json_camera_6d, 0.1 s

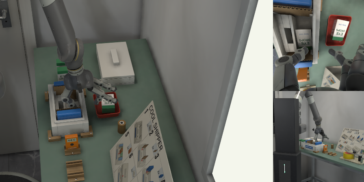R -206 47 1818, 11 70 70, 98 -21 6, 68, tips 0 -47 176, 30 125 157, 0 45 178, -30 119 162. Base. Camera 1394, 4 -72 -69
{"arm": {"position": [-0.206, 0.047, 1.818], "rotation": [-0.195, -0.680, 0.706, 0.975, -0.213, 0.065], "gripper": 0.068, "thumb": [0.000, -0.047, 0.176], "index": [0.030, 0.125, 0.157], "middle": [0.000, 0.045, 0.178], "ring": [-0.030, 0.119, 0.162]}, "base": [0.000, 0.000, 0.000]}

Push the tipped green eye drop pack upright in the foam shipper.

{"arm": {"position": [-0.208, 0.060, 1.830], "rotation": [-0.195, -0.682, 0.705, 0.975, -0.215, 0.062], "gripper": 0.068, "thumb": [0.000, -0.047, 0.176], "index": [0.030, 0.124, 0.157], "middle": [0.000, 0.045, 0.178], "ring": [-0.030, 0.124, 0.157]}, "base": [0.000, 0.000, 0.000]}
